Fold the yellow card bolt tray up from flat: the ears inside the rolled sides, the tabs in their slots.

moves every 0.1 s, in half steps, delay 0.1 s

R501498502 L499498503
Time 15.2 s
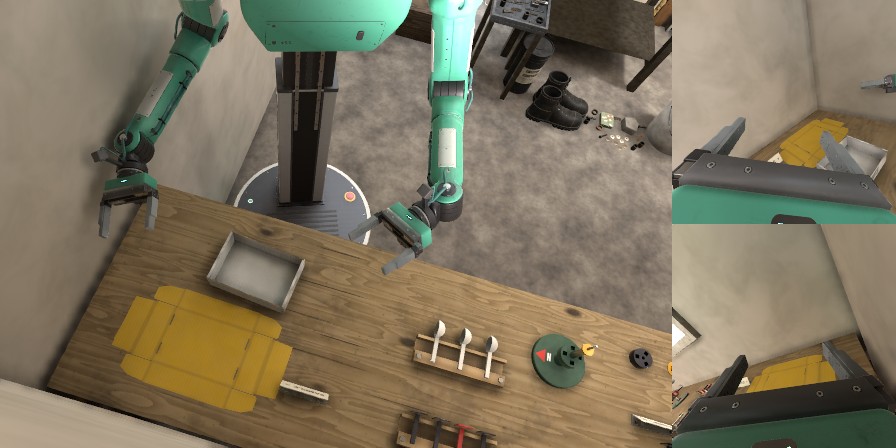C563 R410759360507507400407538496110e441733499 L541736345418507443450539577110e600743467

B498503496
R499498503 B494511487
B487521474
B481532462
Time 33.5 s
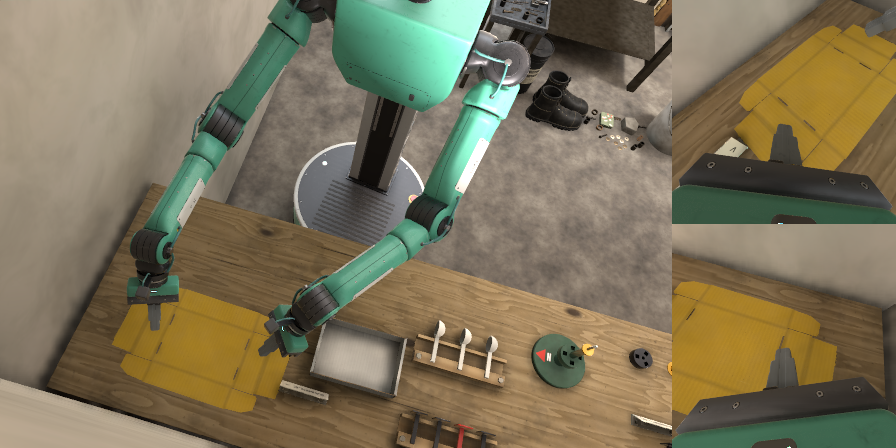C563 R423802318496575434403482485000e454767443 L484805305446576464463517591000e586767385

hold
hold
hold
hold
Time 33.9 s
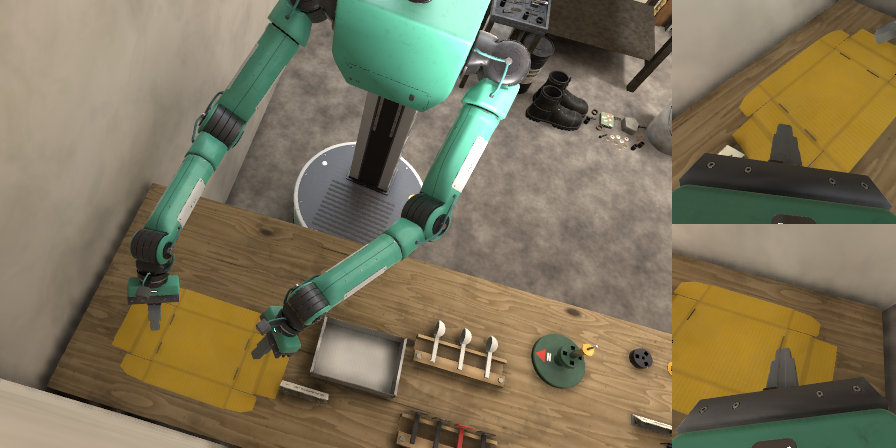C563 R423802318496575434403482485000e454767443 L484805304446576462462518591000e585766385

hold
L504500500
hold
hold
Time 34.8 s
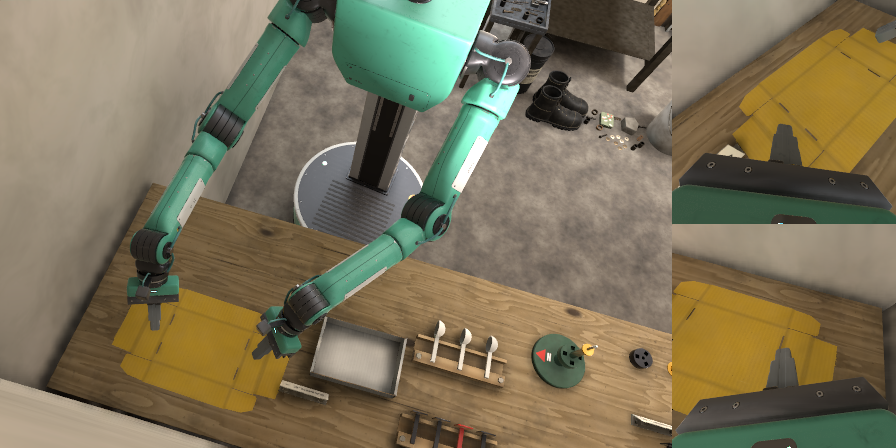C563 R422803318496575434403482485000e454767444 L484807304446576463462518591000e585766385

R486550518 L503544501
R491542513 L503540501
R498538510 L503534501
R502530504 L504528503
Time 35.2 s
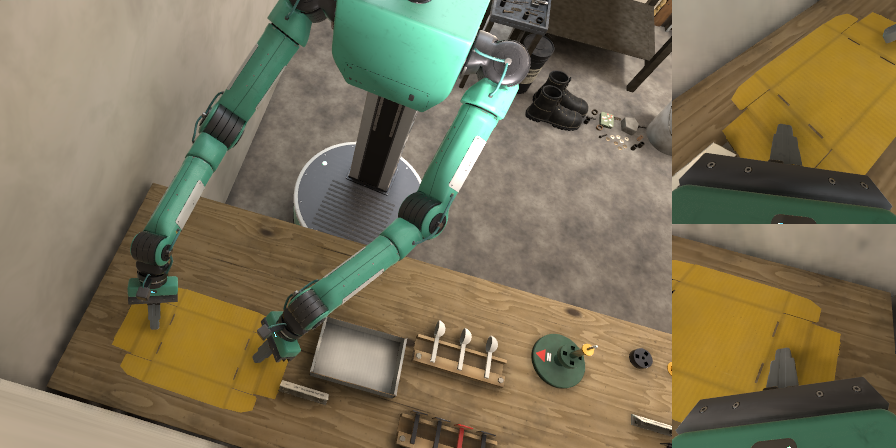C563 R419814321495575435403481485000e454769445 L484816304446576463462518591000e584767386

R504516503 L504516503
L504512503499500498500
hold
hold
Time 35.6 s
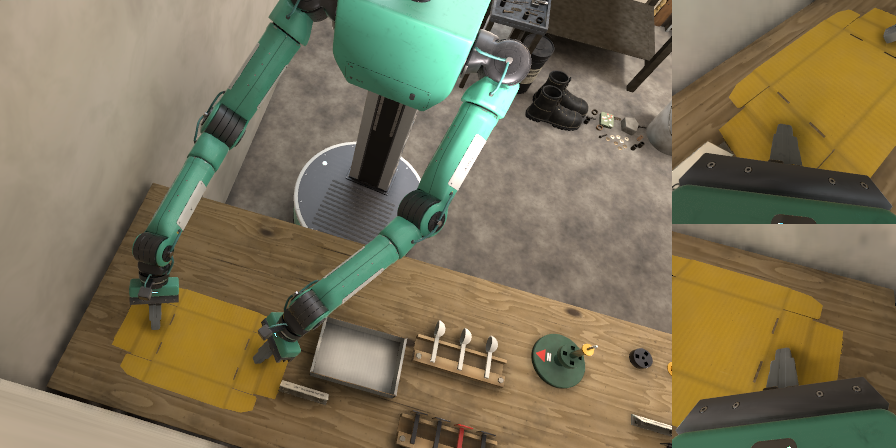C563 R420814321495575434403481486000e455769445 L484817304446575461462519590000e583767387

R503512510 L503510512
R503512525 L503510525
R507512555 L508512556e537534507
R509512582 L511512586
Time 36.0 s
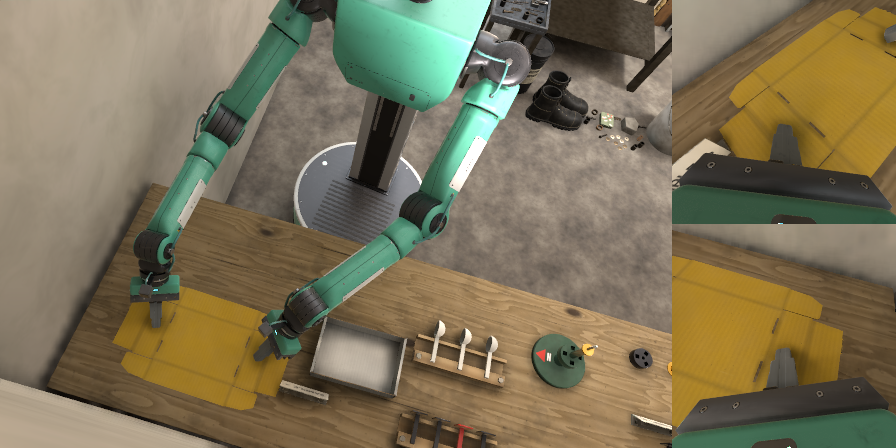C563 R420814325495574433403481486000e452774451 L484817309446575461461519590000e588771387

R515512595504498498500e483554588 L520512599504502498500
R521514592504494500500e488546584 L523512598504504498500
R530514588504484500500 L532512591504510498500
R538514586506476499500 L538514591504514498500
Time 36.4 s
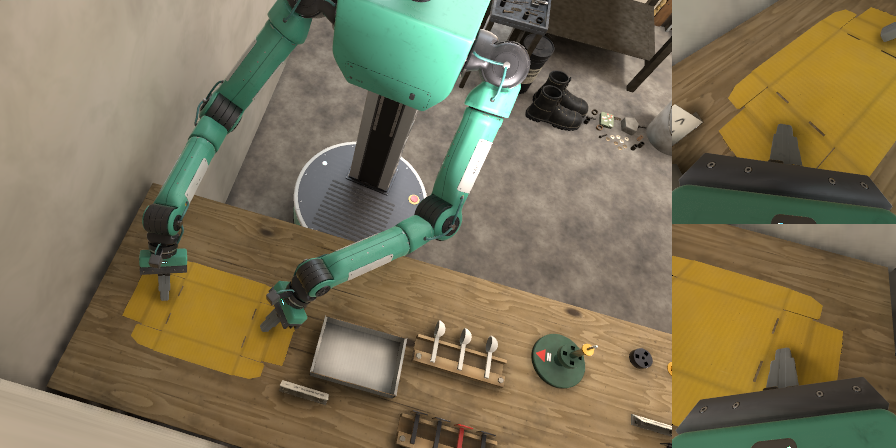C563 R424814344499574433404481481000e448784471 L488817328444574463464519591000e601783393

R543514584506472499500 L543514588503516496500
R547514582504470500500 L547514586503518496500
R552514579504470498500e487512569 L550514584503518496500
R556514577506470499500e491510563 L556514582505518496500
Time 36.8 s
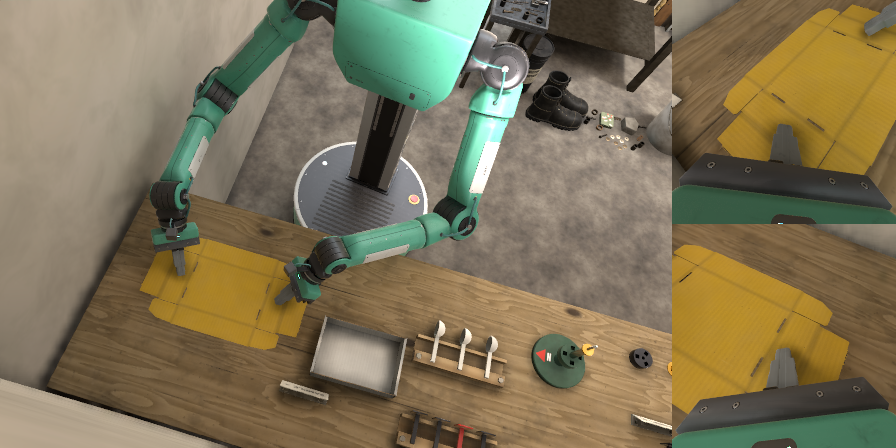C563 R433815361512574434410481462000e444787488 L497816346440574469475519595000e615790397

R565514573506468499500e492506557 L563514578505518496500
R571512568504468500500 L570514570502516495500
R580512563504470500500 L576514565502516495500
R584512557504470500500 L581514556503518496500
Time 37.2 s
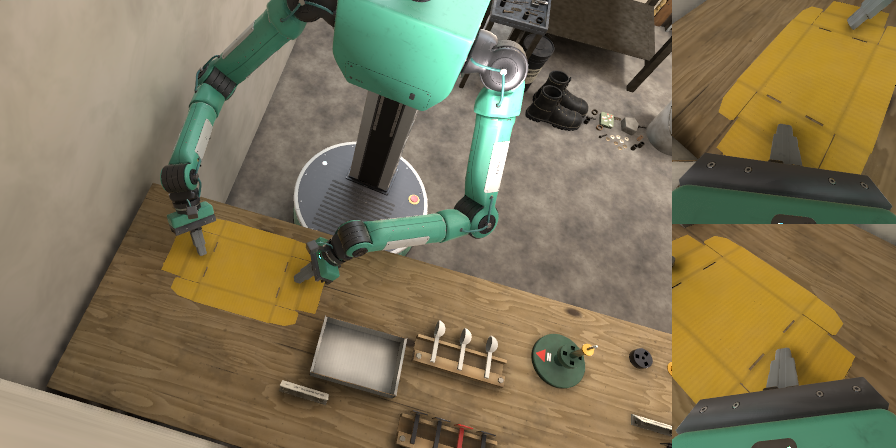C563 R446815375525575438420480443000e442788501 L510816361437574476486519597000e632793401

R589512550504468500500 L585514550503518496500
R593512544504468500500 L589514545502518495500
R595512540504470498500e511510513 L591516540502518495500
R598512537504470498500e514514506 L594516536502518495500
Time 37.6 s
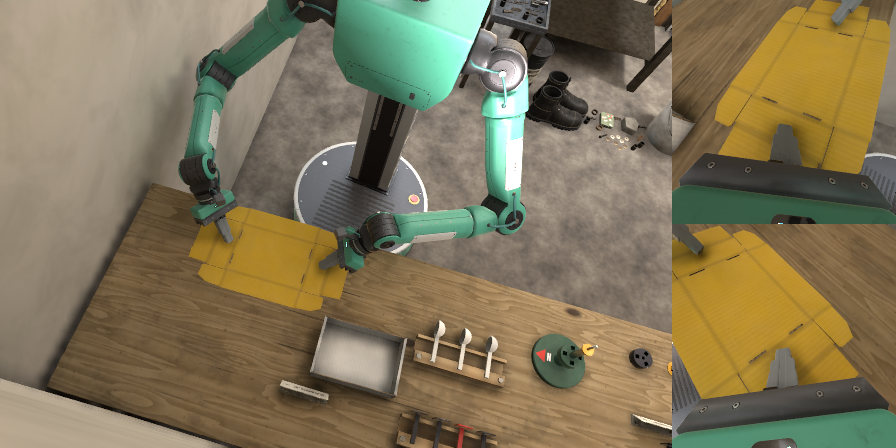C563 R464815384538575446434481427000e442788506 L528816370434574484499520598000e652791403

R600512531504470500500e514512497 L595516531504516494500
R600512527503470501500e515512490 L596516527504516494500e587472522
R601512524502468499500 L596516524502518495500e587470527
R604512520504470498500 L599516520502518495500
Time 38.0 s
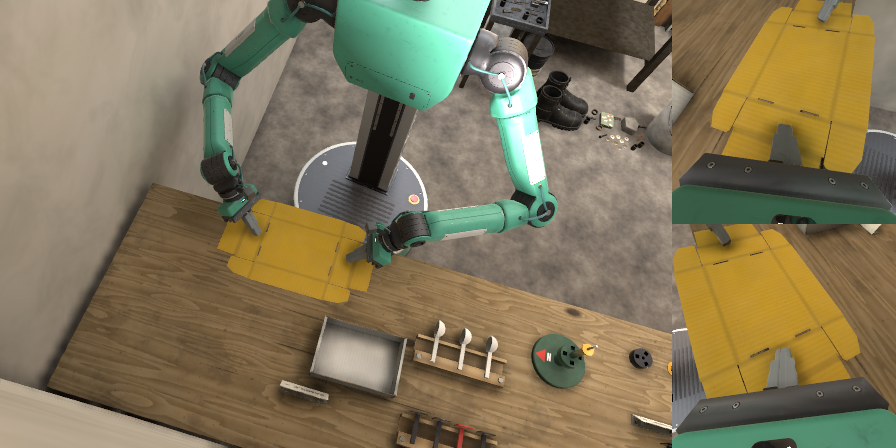C563 R484815390548575455451480415000e444790506 L547816375433574492510519598000e672784408

R603512514504478498500 L598516514502512495500
R603512510503488501500 L598516510502506495500
R603512505503494501500 L598516505
R598512501e546530475 L595516502
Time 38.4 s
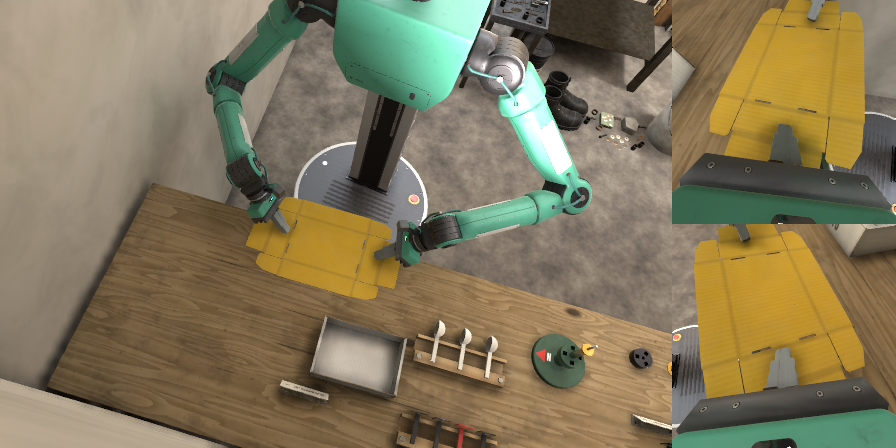C563 R503815392552576460459481411000e449794501 L566816377433574496516519597000e690771412

R573512500e539524481 L572516501
R547512499 L542516499
R522512500 L518514500
hold
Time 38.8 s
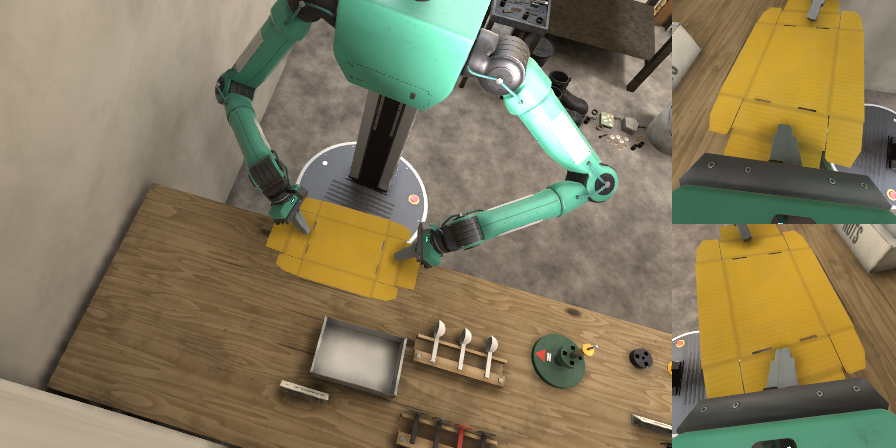C563 R513815392552576461460481410000e454797498 L576816377433574497516519597000e698763414

L505514502
L505514502500502496500
hold
R509512500
R509508500 L505510502
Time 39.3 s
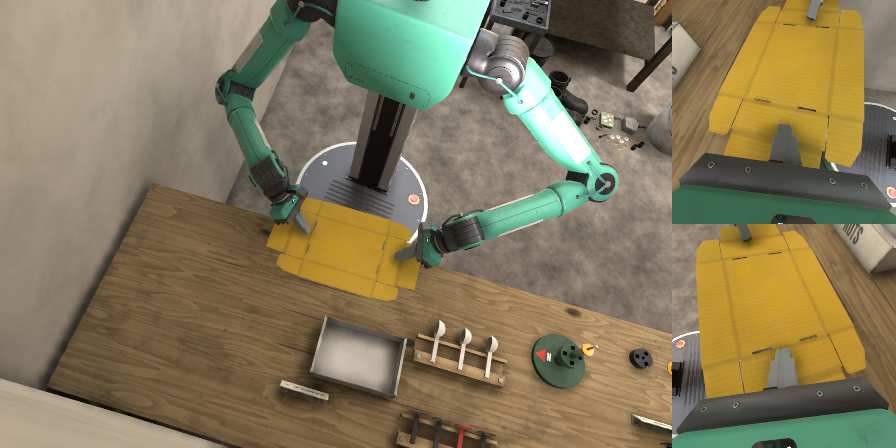C563 R513815392552576461460481410000e454797498 L576816377433574497517519597000e698763414

R507494496504496500500 L502496504503502492500
R507480488508494498500 L495482504505502488500
R503476461513494498500 L478478511507504488500
R500484436515492499500 L460486518507506488540
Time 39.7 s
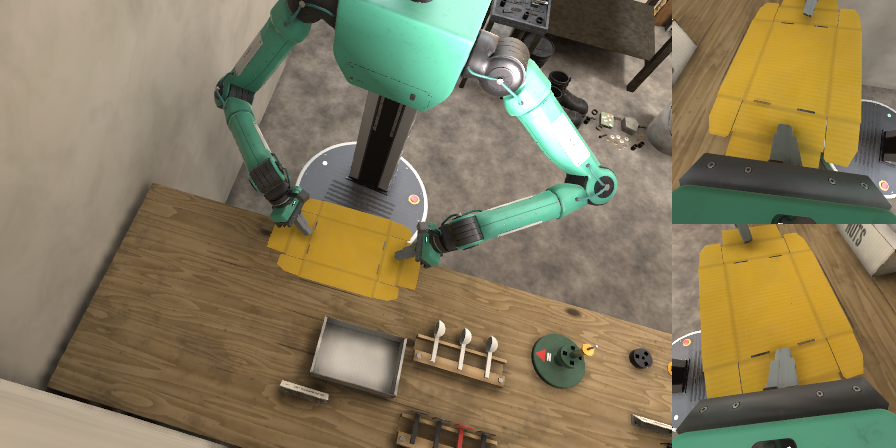C563 R514812388554578467463487408000e454796490 L575814378438579501519514597000e695765411

R501490415518490500500 L439496525509506487540
R502494403518490500500e530472376 L426498530510506484540
R503494401517490498500e538466377 L420498533510506484525
R503494403517492498500e539456380 L420498533509506487500
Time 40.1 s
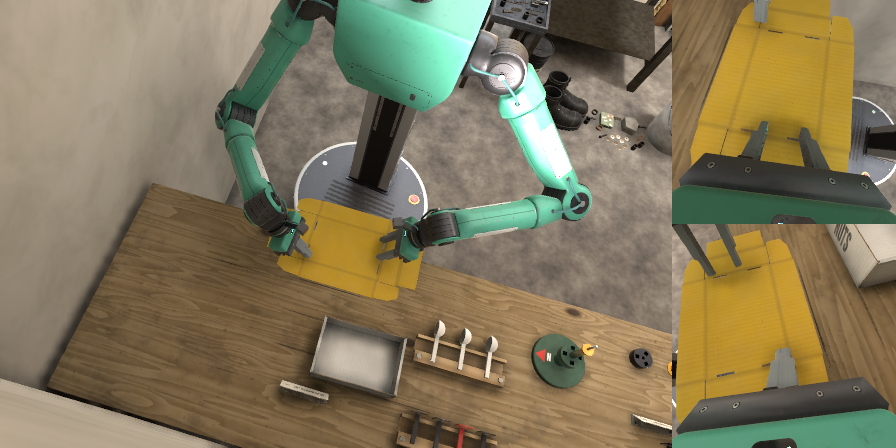C563 R515811367556581482470500405000e460790465 L560814383447584509525505597052e678776403

R503494411515492499500e538450392 L434498530506504490500
R506496426512494501500 L452500524504502494500
R507500456507496501500 L471512519
R510504484 L486524513
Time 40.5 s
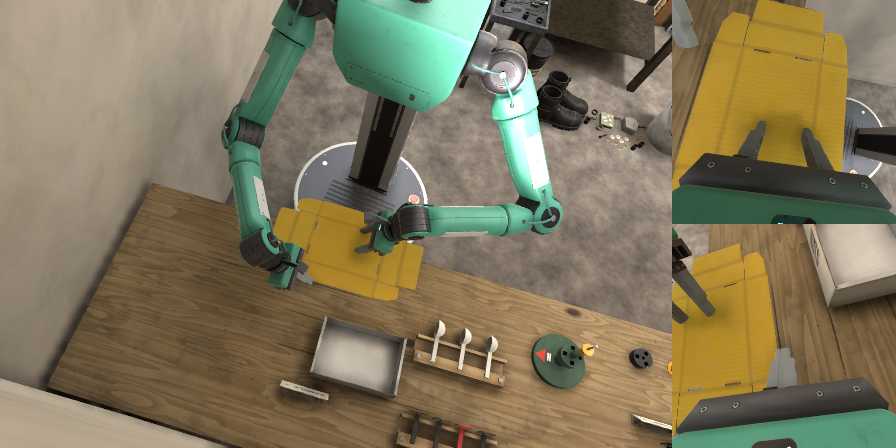C563 R516811352557582493475509404000e467781447 L548815388452587513527500596052e665781399

R511510499 L495530509496500500500
R509514500 L499528503490500503500
R508516498 L499526503484500503500
R505516497 L500524504482500504500
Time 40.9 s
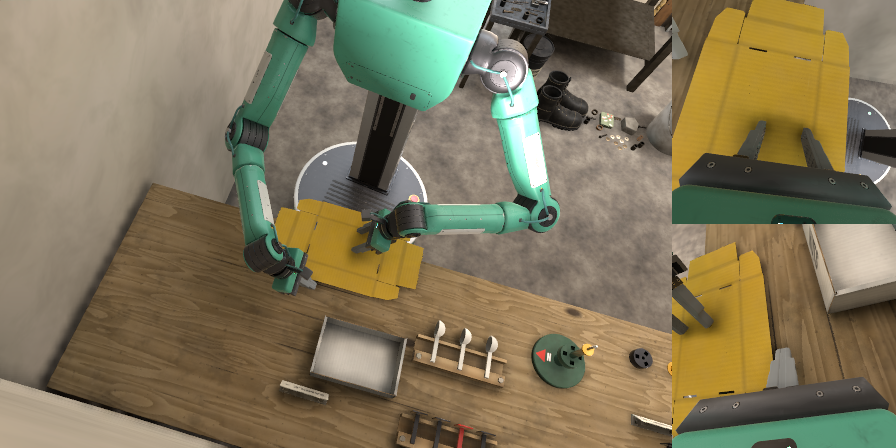C563 R518813351557582493475509404000e469781446 L548817388449586507527508596052e666782401

R503514496 L500524504484500503500
R503508501 L499524503489500501500
R503500512 L499524503495500498500
R504494522
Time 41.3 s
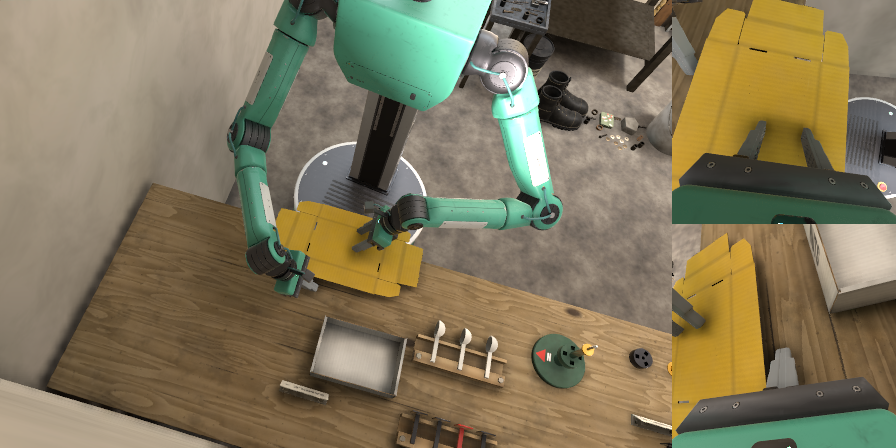C563 R519815352557582493475509404000e469782446 L548817388447585499526518595052e668783403

R504486522
R504476518
R504470518
R504470522
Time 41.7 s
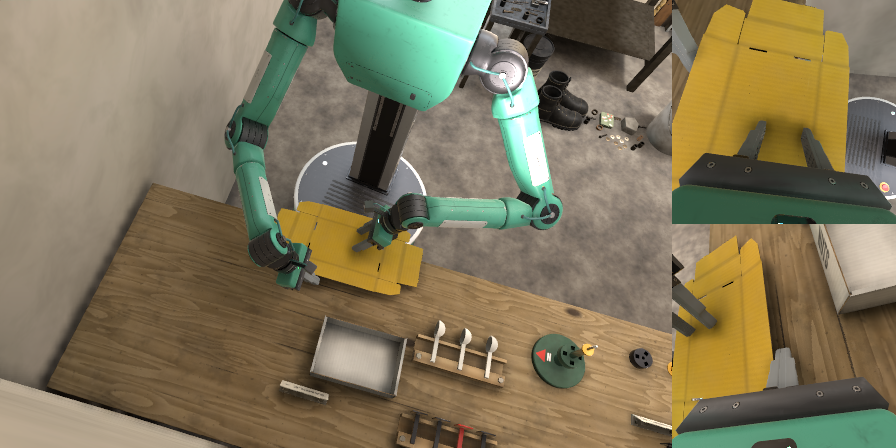C563 R520811355557582492474509404000e467783449 L548817389447585498526519595052e668783403

R505476524 L499524503507500496500
R506484526e498510514 L498524501514500493500
R507490528e500514518 L498526501518500491500
R507494532 L498526501518500491500
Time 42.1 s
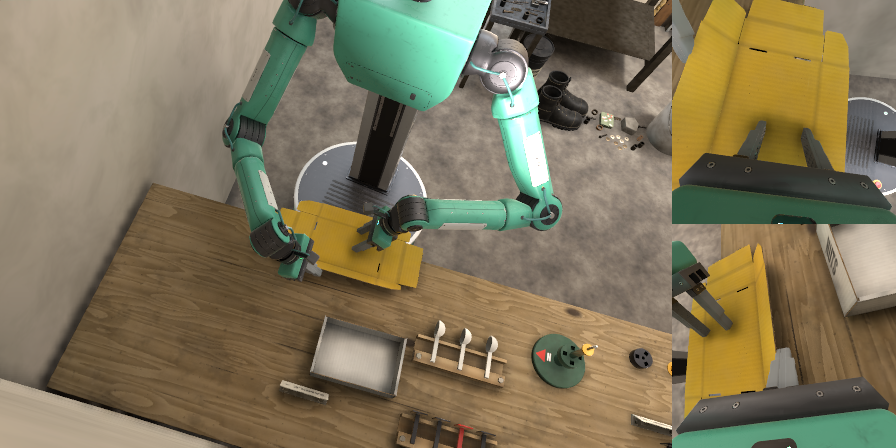C563 R521807360557582492474509404000e466784452 L548817388448586504527511596052e667782402

R506496539 L498526501519500493500
R505500542500500500500 L498526501516500492500
R505504542
R506510539
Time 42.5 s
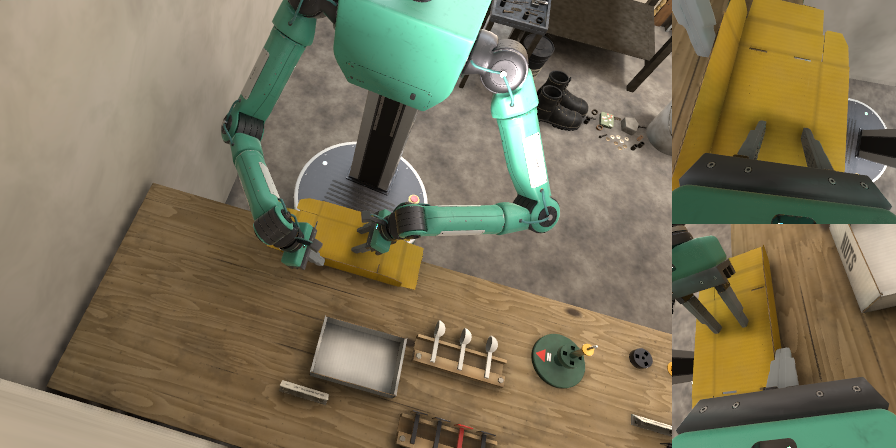C563 R523807368557582491474508404000e464788458 L548817388451586513527501596052e665782400

R505518538
R506528535
R504536527
R503540521e508516521
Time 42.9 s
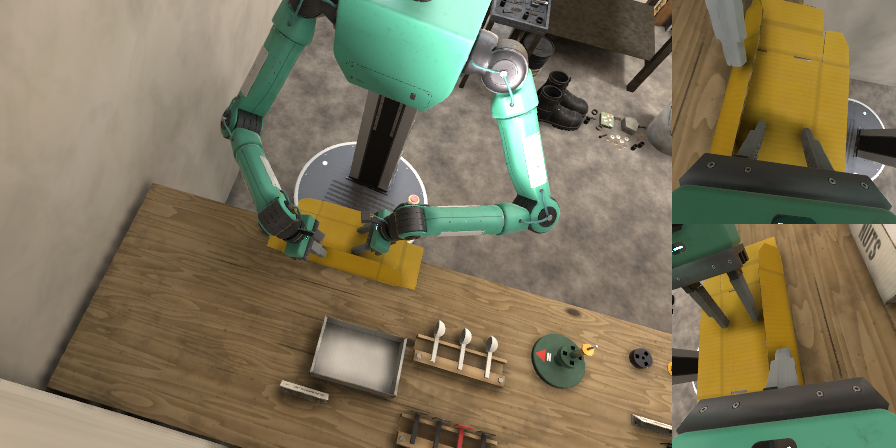C563 R524811374557582490474507404000e463790464 L548817388451586513527501596052e665782400

R502536517
L498526501499500498500
hold
hold
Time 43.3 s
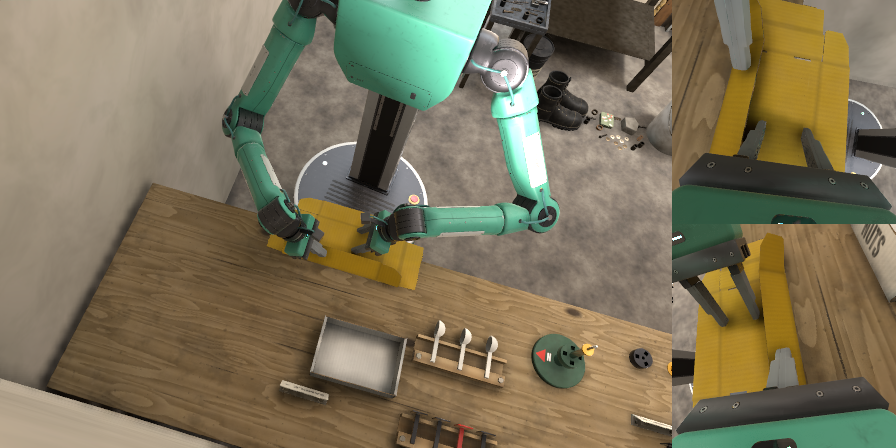C563 R524812374558581490473507404000e463791465 L548817388451586514527500596052e664782400

hold
hold
hold
hold
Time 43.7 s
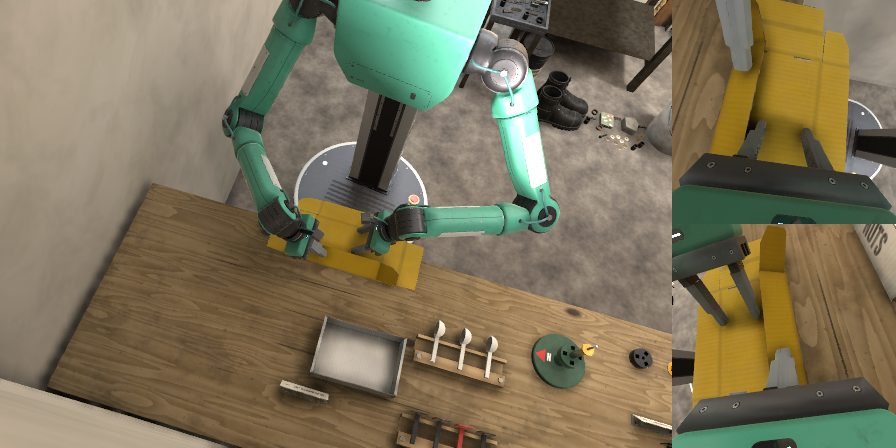C563 R525812375558581490474507404000e463792465 L548817388451586514527500596052e664782400

hold
hold
hold
hold
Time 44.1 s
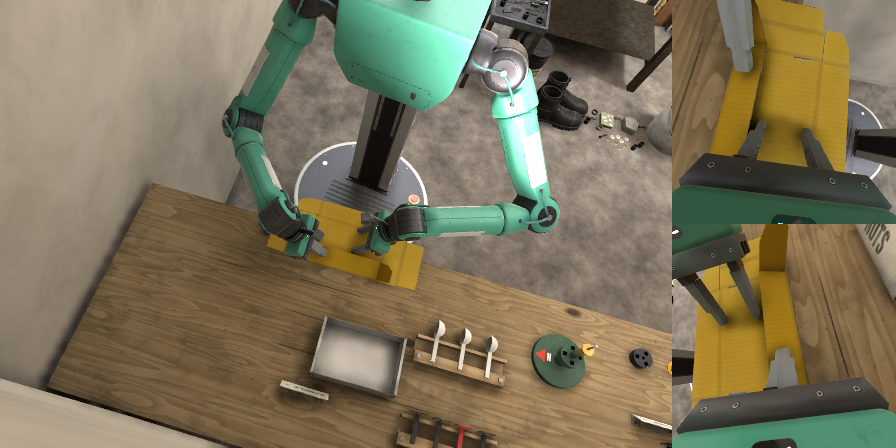C563 R525813375557581490474507404000e463792465 L548817388451586514527500596052e664782400

hold
hold
hold
R499494498
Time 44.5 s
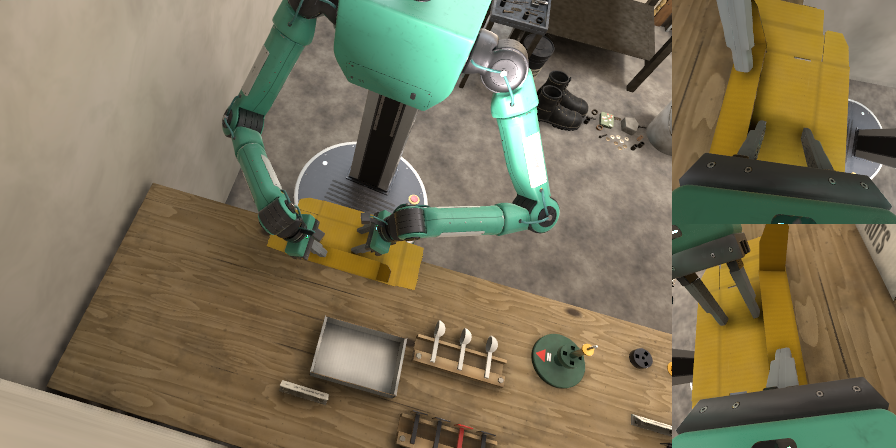C563 R525813375557581490474507404000e463792465 L548817388451586514527500596052e664782400

R497470486
R492464470
R487474460
R468498458496504497500
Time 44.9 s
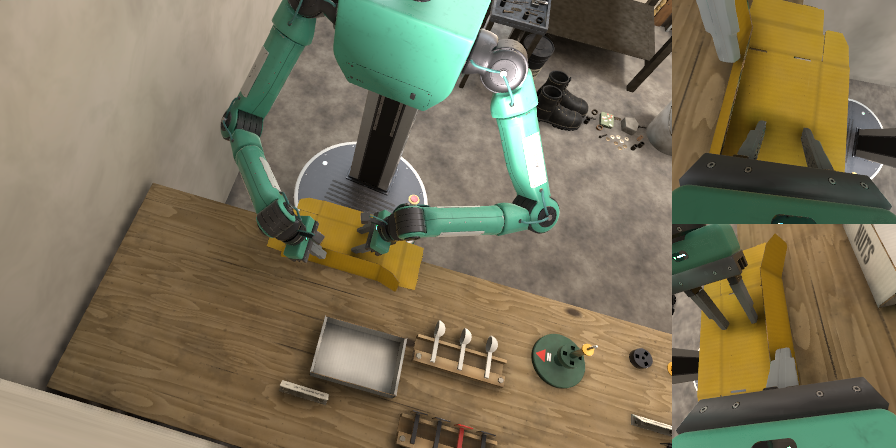C563 R523807369557582492474509404000e463788459 L548817388451586514527500596052e665782400

R447518464492508493500e495500507
R424528486488510490500e480512537
R415526513487510491500e467516561
R425516543488508493500e463518578
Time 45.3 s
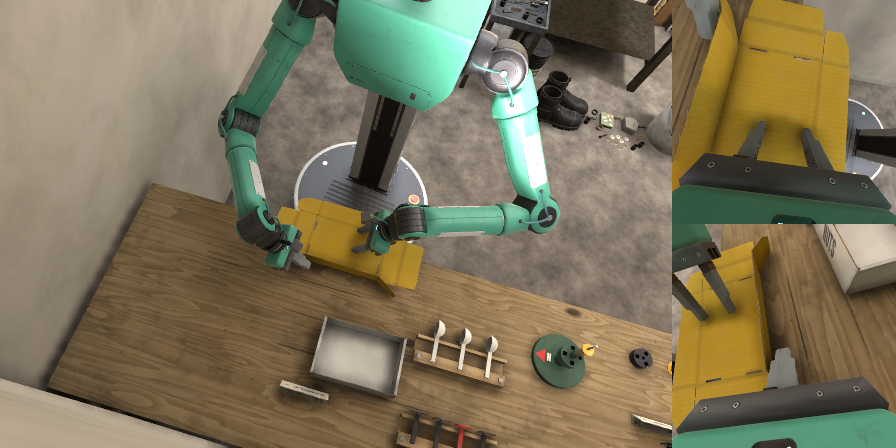C563 R509812366561577482468503405000e459789465 L548817388451586514527500596052e665782400

R446508562490506494500
R483502562
R522498549
R548494534500500500500
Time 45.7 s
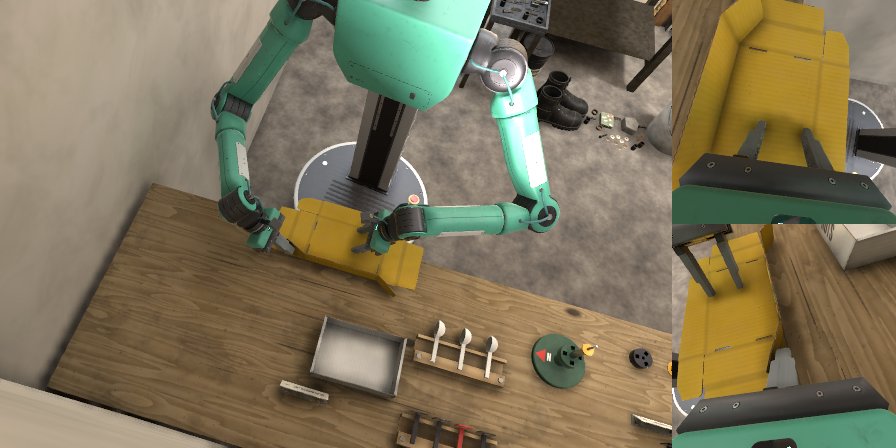C563 R504812378562575477466500406000e454792480 L548817388451586513527501596052e665782400

R560492522
R564494509
R561500497e532516484
R548504474
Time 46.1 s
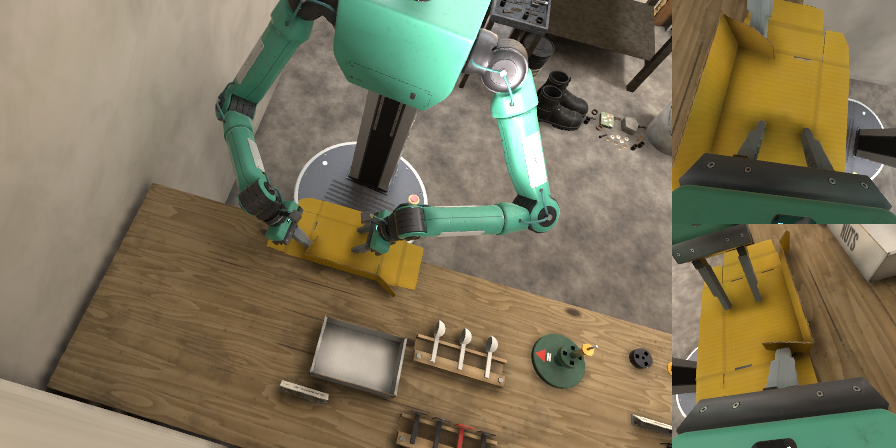C563 R517811380562575477466500406000e459795479 L548817388451586514527501596052e665782400

R531508458
R513506467
R501498493
R485480528
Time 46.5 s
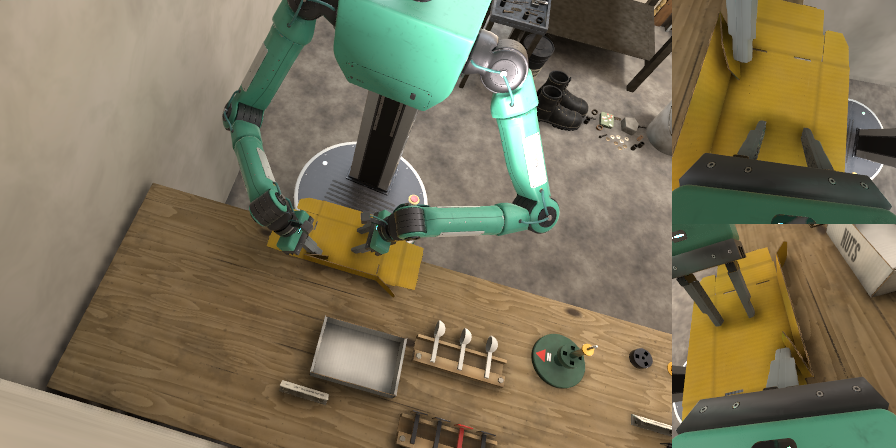C563 R521812375563575477466500406000e462795474 L548817388451586514527500596052e665782400

R468462544
R452446515
R446444480
R471476496e490490494
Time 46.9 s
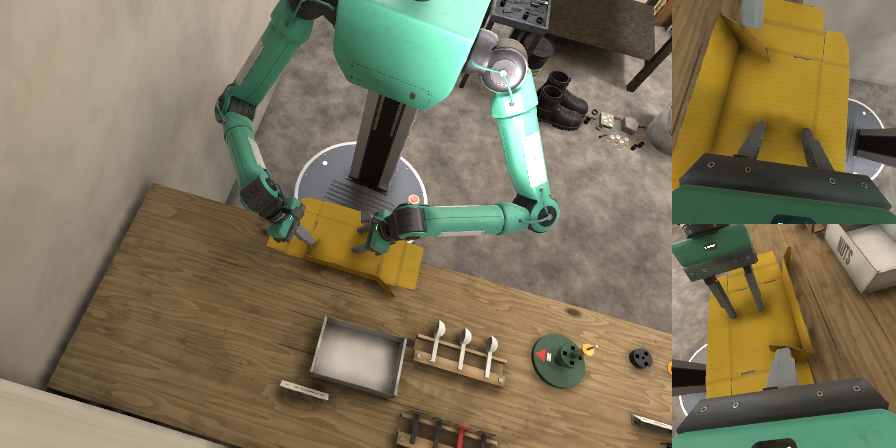C563 R512802378562575477466500406000e455791475 L548817388451586513527501596052e665782400

R506510535502502499500
R517504558505514496500
R509480560507526492500
R516482559509532491500
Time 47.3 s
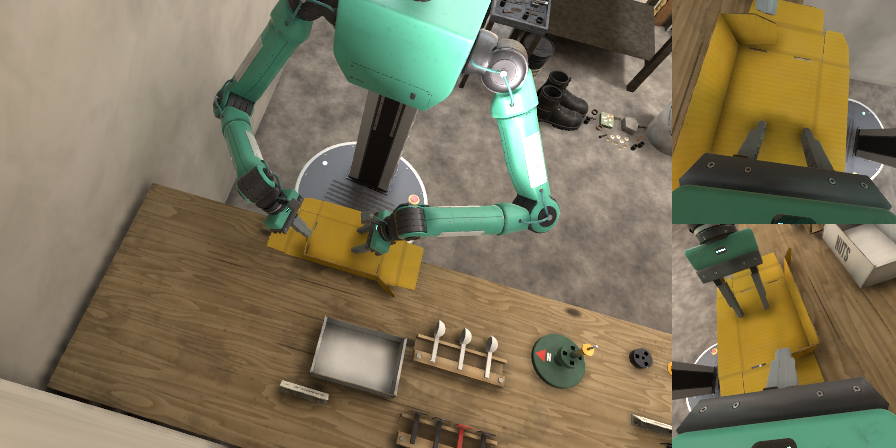C563 R514800388562574473457504410000e454794485 L548817388451586514527501596052e665782400

R531498558509532491500e518528565 L499522503
R549508559510530493500e534532564 L501502502
R561512561510528493500e542532562 L499484498
R568514562507528492500e547530564 L500478482
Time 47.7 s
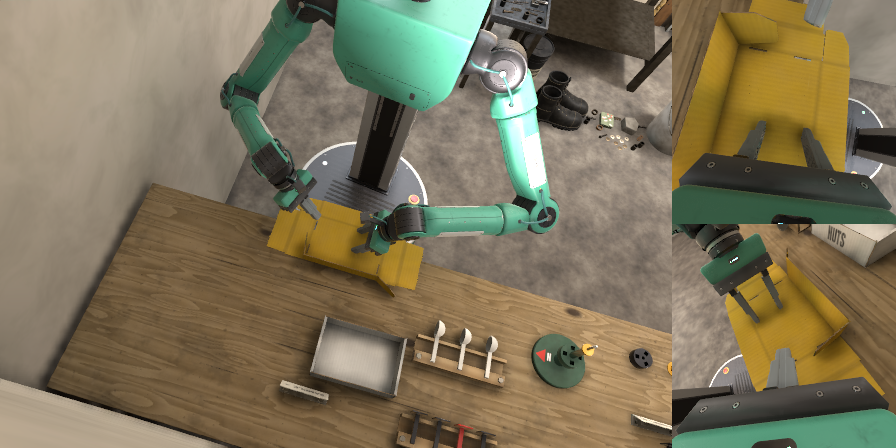C563 R523802400559572464438513423000e460801499 L548816388452587514527500596052e664782399

R568518562507526492500e554530565 L501486466500500500488
R561518557507524492500 L502496454
R553522554508524494500 L499502453
R543524552506524495500 L499510471
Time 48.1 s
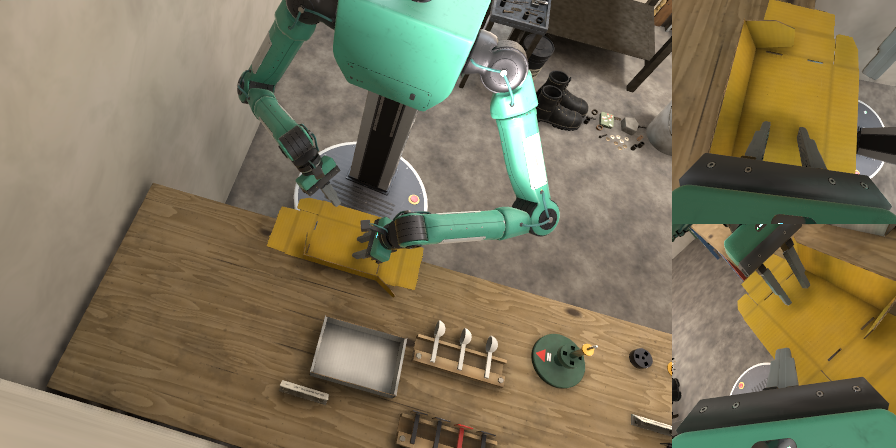C563 R536806412556571457425521437000e471806513 L548814379452587514527500596040e663779396

R537526549506524495500 L500518491
R527532542506520495500 L501526502
R519540531505514496500 L501528502
R507556510 L501526502
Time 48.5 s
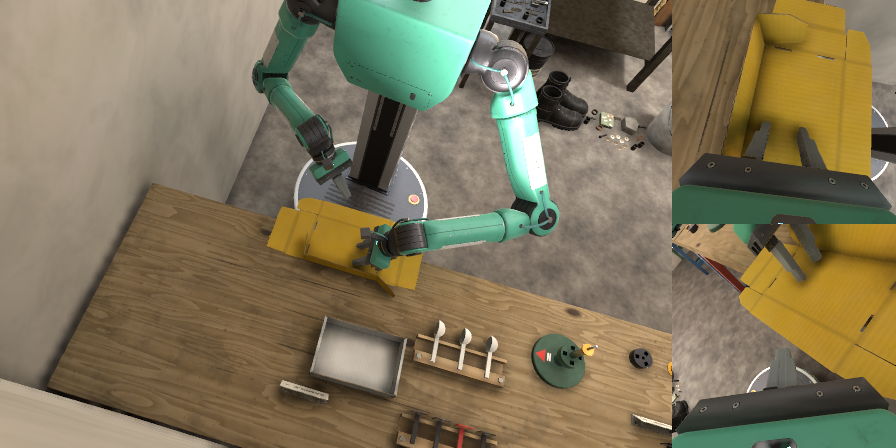C563 R542812421552571452418526449000e480807527 L548817378451586514528500596040e663780396

R497568490
R490552476
R489522468 L501526502
R492488470
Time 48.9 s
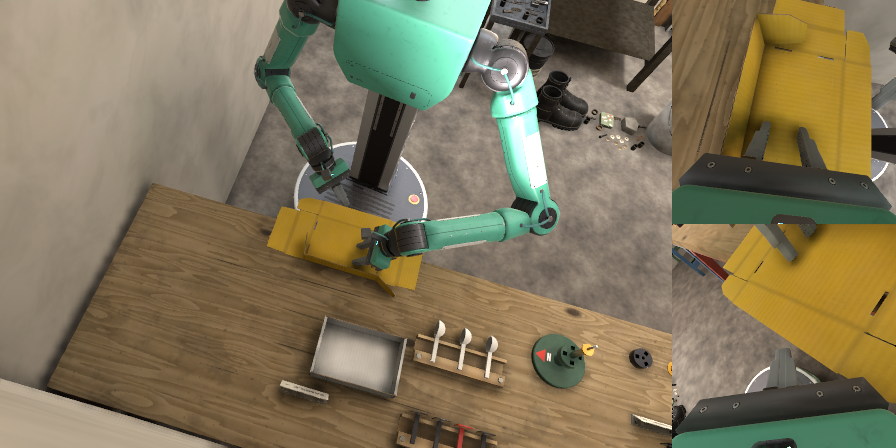C563 R541822417552571452417526450000e480807527 L548817378451586514528500596040e663780396

R494468478503502501500
R495454480514502502500
R492450475524504504500
R492452466529504506500e516512392
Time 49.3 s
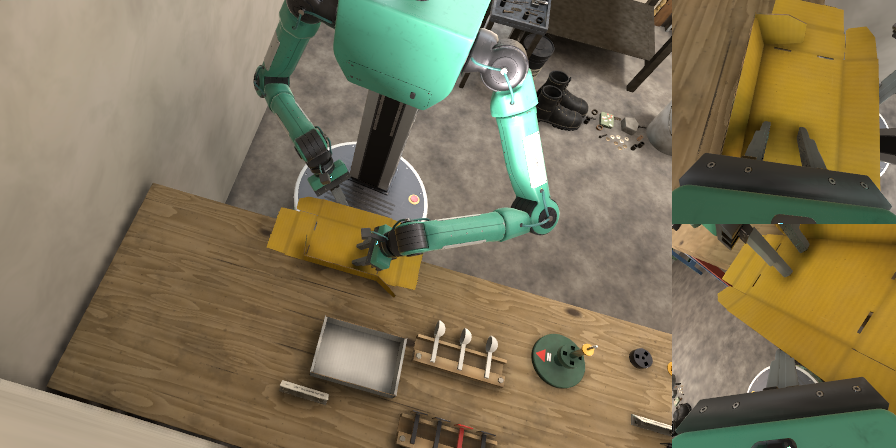C563 R540814413550576458416530454000e480809515 L548817377451586514527500596040e663780397

R492460461532502507500e516504383
R493468459534502506500e496492377
R492476457531504505500e476478383
R489490459520502504500e463474416 L500526504498500496500
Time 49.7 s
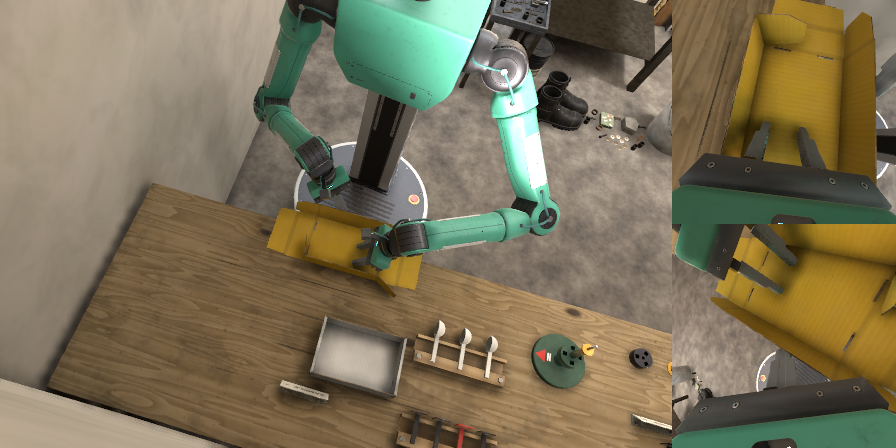C563 R538808405546586476414536464000e480808491 L548817377451586514527500596040e663780396

R487504460e459476449
R487520464e472484476
R489530470
R492536479
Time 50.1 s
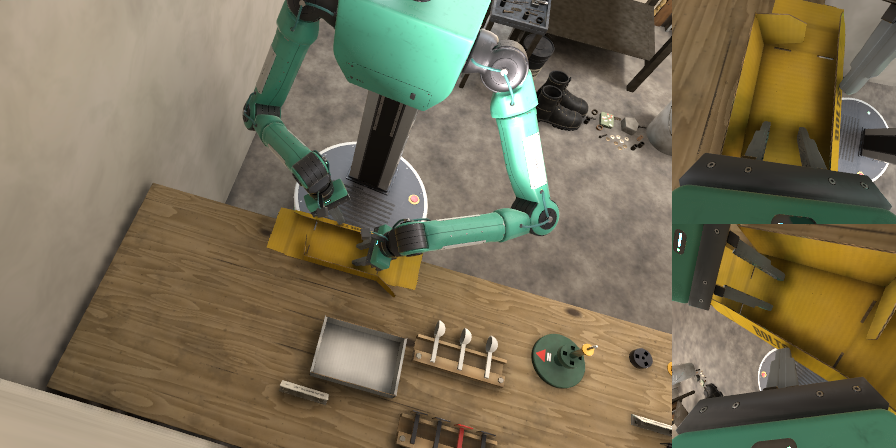C563 R536811397545587479414537465000e475804484 L548817377451586514527500596040e663780396

R494536487
R496532493
hold
R496524497
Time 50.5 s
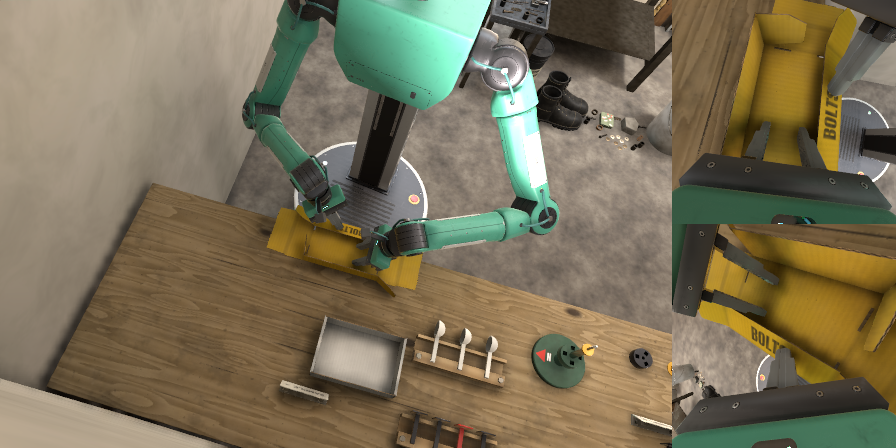C563 R536813396546586478414537464000e474804484 L548817377451586514527500596040e663780396

hold
hold
hold
hold
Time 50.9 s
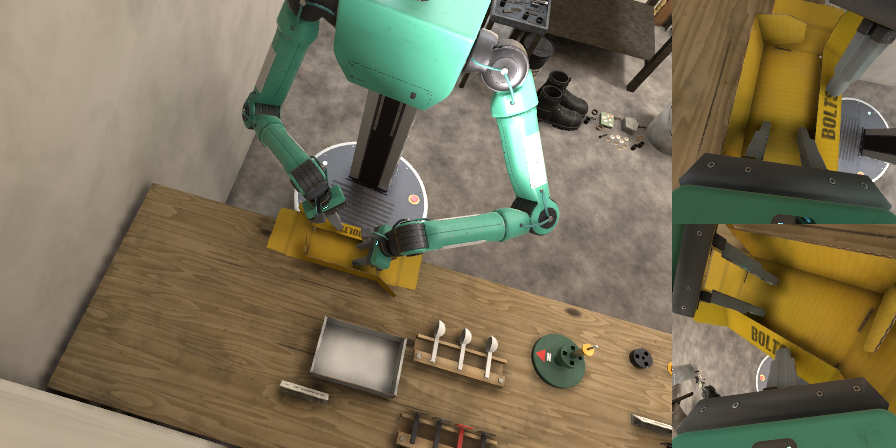C563 R536813396546586478414537464000e474804484 L548817377451586514527500596040e663780396

hold
R497520499
hold
hold
